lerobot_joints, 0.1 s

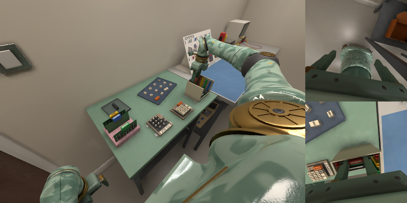R joints 76 82 -70 59 -125 104 -55, 392 -688 959, 1 -1 -100, -3 -100 1, 39. L joints 10 -4 -30 113 66 -157 97, 339 74 781, 0 0 -100, 0 -100 0, 110. Torso joints 318. Base. Head -44 44. Camera 130 -54 1358, 52 -50 -69, -69 -72 0
{"right_j1.pos": 75.9, "right_j2.pos": 81.8, "right_j3.pos": -69.7, "right_j4.pos": 58.8, "right_j5.pos": -125.1, "right_j6.pos": 104.4, "right_j7.pos": -54.8, "right_grip.pos": 35, "left_j1.pos": 9.7, "left_j2.pos": -3.9, "left_j3.pos": -30.2, "left_j4.pos": 112.6, "left_j5.pos": 65.5, "left_j6.pos": -157.4, "left_j7.pos": 97.3, "left_grip.pos": 100, "t1.pos": 318.2, "forward.pos": 0.0, "left.pos": 0.0, "turn_left.pos": 0.0, "pan.pos": -43.9, "tilt.pos": 44.0}

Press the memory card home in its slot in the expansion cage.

{"right_j1.pos": 74.9, "right_j2.pos": 81.0, "right_j3.pos": -70.1, "right_j4.pos": 57.7, "right_j5.pos": -123.8, "right_j6.pos": 103.2, "right_j7.pos": -54.7, "right_grip.pos": 0, "left_j1.pos": 9.8, "left_j2.pos": -4.6, "left_j3.pos": -30.0, "left_j4.pos": 112.4, "left_j5.pos": 65.6, "left_j6.pos": -158.3, "left_j7.pos": 97.7, "left_grip.pos": 100, "t1.pos": 316.9, "forward.pos": -0.1, "left.pos": 0.3, "turn_left.pos": 0.0, "pan.pos": -43.8, "tilt.pos": 44.1}
